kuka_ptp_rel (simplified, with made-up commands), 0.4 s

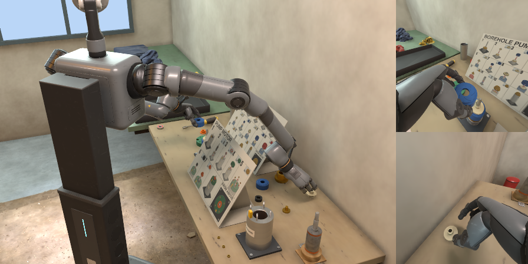R joints 49 71 -119 48 -116 27 -7, 408 -735 845, 53 -23 -82, -54 -83 -12, 23, tips 17 19 123, 26 74 125, 6 44 75, -13 40 67. L joints 45 21 -80 94 3 -62 129, 525 -156 981, 11 -57 -81, -96 -28 7, 34, tips 16 -12 123, 26 -79 125, 6 -45 64, -14 -42 57. Torso joints 816. Base. Camera -1019 -917 1857, 79 39 -48, 43 -90 -2

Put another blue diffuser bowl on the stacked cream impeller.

R: PTP_REL {A1 -1.31, A2 -1.35, A3 0.67, A4 -2.70, A5 2.08, A6 -0.77, A7 -2.07}
R: GRIP(18.9)
R: SET_thumb({thumb_x -0.1, thumb_y 4.0, thumb_z 0.0})
R: SET_index({index_x 0.0, index_y -4.7, index_z -0.1})
L: PTP_REL {A1 0.54, A2 -1.80, A3 0.11, A4 -1.59, A5 0.87, A6 -0.40, A7 -0.38}
L: GRIP(18.7)
